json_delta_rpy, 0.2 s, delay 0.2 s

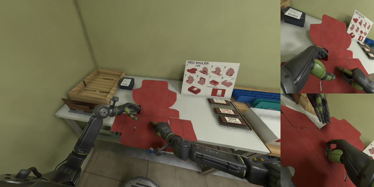R 420 -35 -13, 31 20 -93, 81 46 36, 0, tips 33 78 94, 29 110 122, 5 41 64, -10 37 59, -22 37 54. L 465 101 85, -3 -85 -52, -98 -8 18, 75, tips 15 -1 125, 21 -92 125, 4 -92 125, -13 -92 122, -28 -92 108. Base. Camera 103 16 580, 74 14 -66, 18 -98 0

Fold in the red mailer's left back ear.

{"right": {"position": {"x": 0.0, "y": 0.5, "z": 0.0}, "index": {"index_x": -0.2, "index_y": 1.1, "index_z": -0.7}}, "left": {"position": {"x": -8.6, "y": 17.5, "z": -0.3}, "rotation": {"roll": 1.7, "pitch": -6.5, "yaw": -8.0}, "grip": 0.54, "thumb": {"thumb_x": 0.0, "thumb_y": -8.9, "thumb_z": 0.0}, "index": {"index_x": 0.0, "index_y": 10.4, "index_z": 0.1}, "middle": {"middle_x": 0.0, "middle_y": 9.7, "middle_z": 0.1}, "ring": {"ring_x": 0.0, "ring_y": 9.1, "ring_z": 0.0}, "little": {"little_x": 0.2, "little_y": 10.8, "little_z": 0.6}}}
